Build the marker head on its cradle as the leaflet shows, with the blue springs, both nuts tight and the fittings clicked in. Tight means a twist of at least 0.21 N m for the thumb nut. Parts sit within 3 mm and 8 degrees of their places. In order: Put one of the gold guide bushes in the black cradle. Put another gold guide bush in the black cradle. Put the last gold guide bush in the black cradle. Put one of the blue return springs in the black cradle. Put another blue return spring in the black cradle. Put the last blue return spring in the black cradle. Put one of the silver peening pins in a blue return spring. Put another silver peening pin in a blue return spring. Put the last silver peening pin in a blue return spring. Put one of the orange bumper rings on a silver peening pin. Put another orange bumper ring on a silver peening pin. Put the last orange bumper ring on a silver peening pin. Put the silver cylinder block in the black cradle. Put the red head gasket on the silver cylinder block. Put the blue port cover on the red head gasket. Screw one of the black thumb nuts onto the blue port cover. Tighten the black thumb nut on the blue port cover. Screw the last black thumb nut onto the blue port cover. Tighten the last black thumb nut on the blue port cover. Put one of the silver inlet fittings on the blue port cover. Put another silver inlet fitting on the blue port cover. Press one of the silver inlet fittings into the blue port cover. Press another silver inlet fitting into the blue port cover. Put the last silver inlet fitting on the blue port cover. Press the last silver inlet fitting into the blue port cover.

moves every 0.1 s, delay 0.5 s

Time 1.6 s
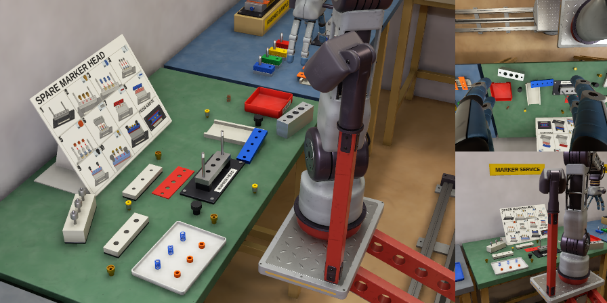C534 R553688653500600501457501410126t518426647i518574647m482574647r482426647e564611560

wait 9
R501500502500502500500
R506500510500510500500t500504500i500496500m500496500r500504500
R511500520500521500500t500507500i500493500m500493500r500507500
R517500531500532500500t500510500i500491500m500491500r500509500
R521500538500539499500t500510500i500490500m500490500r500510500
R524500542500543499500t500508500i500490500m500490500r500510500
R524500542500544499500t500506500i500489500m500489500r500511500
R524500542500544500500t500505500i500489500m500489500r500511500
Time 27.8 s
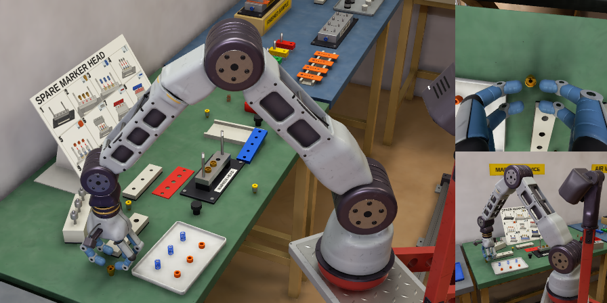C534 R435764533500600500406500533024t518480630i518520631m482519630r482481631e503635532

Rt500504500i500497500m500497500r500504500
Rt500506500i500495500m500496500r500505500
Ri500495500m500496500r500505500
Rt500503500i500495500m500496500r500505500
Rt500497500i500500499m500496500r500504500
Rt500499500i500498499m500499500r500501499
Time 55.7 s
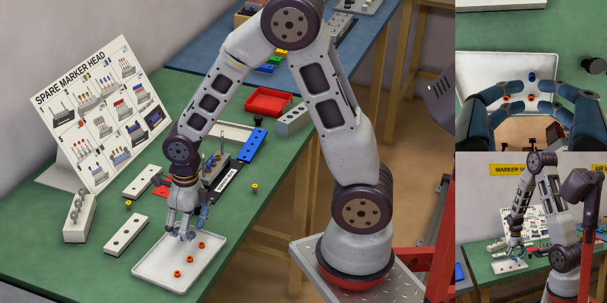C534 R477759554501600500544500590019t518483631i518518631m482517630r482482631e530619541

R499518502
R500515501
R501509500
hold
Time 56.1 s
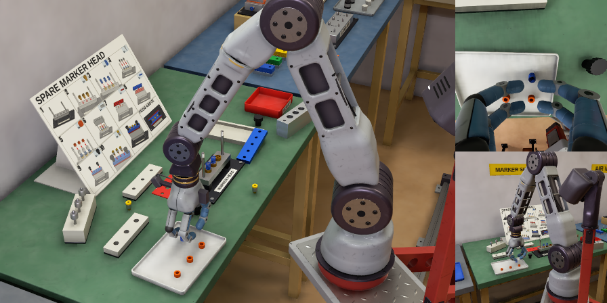C534 R477759554500600500544500590019t518483631i518518631m482517630r482482631e530619542

hold
hold
Rt500504500i500496500m500497501r500504500
Rt500505500i500495500m500496501r500505500
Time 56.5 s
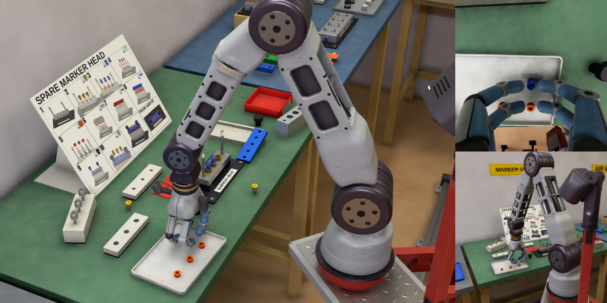C534 R477765554500600500544500590019t518483631i518518631m482517630r482482631e524622543

Ri500495500m500495500r500505500
Rt500504500i500495500m500495500r500505500
Rt500498500i500500499m500495500r500505500
Rm500495500r500505500
Ri500500499m500495499r500506499
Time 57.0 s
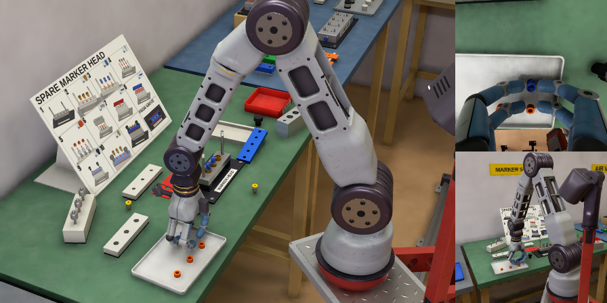C534 R477766554500600500544500590013t518486631i518515631m482515631r482485631e524622543

Rt500501499m500499499r500501499
Rt500504499i500496499m500497498r500503498
Rt500502500i500499500m500499500r500502500
Rt500501500r500501500
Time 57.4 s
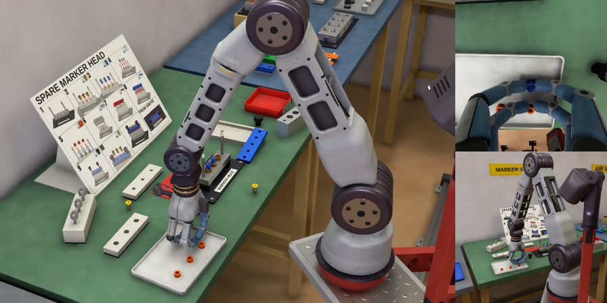C534 R477766554500600500544500590012t518485631i518514631m482509631r482491631e524622543

Rt500503498i500496498m500497498r500503498
Rt500504497i500494496m500494496r500506496
Rt500504498
R500495500t500504498i500494497m500494497
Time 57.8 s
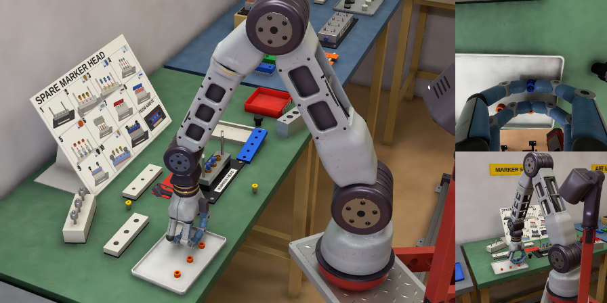C534 R477766554500600500544500590010t518487631i518513630m482507630r482493630e524622543

R500486500t500504499i500494498
R500473502
R500461504
R502458512501492500500
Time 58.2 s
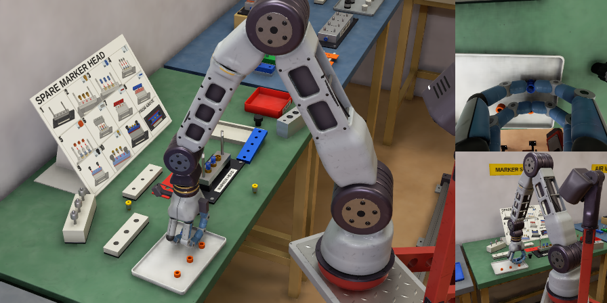C534 R477766554500600500544500590008t518488630i518512629m482506629r482494630e524622543

R505465524502477499500
R507476536504464499500
R508483543505458499500
R509486546505456499500
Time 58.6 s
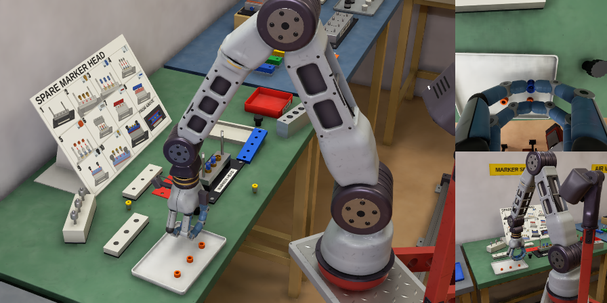C534 R477755555500600500544500590008t518488630i518512630m482506629r482494630e533618541

R510487547505456501500
R510488546505457502500
R510489545505457502500
R509489544505459503500
